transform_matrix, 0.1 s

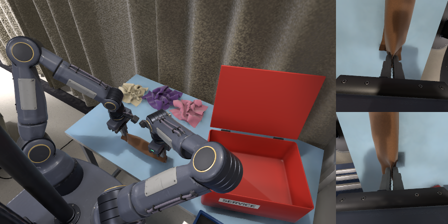R 359 -156 92, 8 -1 -100, 100 1 8, 4. L 357 57 92, 8 0 -100, -100 -1 -8, 3. Base. Camera -55 -451 868, 58 38 -72, 55 -84 0
right matrix: -0.008 0.997 0.082 0.359 1.000 0.009 -0.005 -0.156 -0.006 0.082 -0.997 0.092; gripper: 0.004
left matrix: 0.013 -0.997 0.079 0.357 -1.000 -0.013 0.003 0.057 -0.002 -0.079 -0.997 0.092; gripper: 0.003
base: 0.000 0.000 0.000

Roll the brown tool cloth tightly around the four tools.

right matrix: -0.008 0.990 0.139 0.369 1.000 0.009 -0.009 -0.155 -0.010 0.139 -0.990 0.107; gripper: 0.002
left matrix: 0.013 -0.991 0.137 0.366 -1.000 -0.013 0.000 0.057 0.002 -0.137 -0.991 0.107; gripper: 0.001
